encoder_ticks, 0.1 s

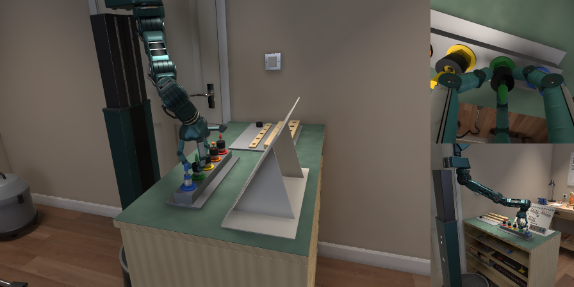R joints 50 56 31 32 -112 56, 455 -362 949, 0 0 -100, -17 -98 0, 32, tips 0 -24 152, 22 12 152, -21 12 153. Torso joints 751. Base. Camera 905 -1141 1332, -41 85 -33, 91 42 -7
2615,2690,2401,2412,770,2686,32,0,-24,152,22,12,152,-21,12,153,751,0,0,2048

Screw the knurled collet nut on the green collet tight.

2623,2647,2494,2457,785,2805,16,0,-15,148,9,5,146,-7,4,146,751,0,0,2048
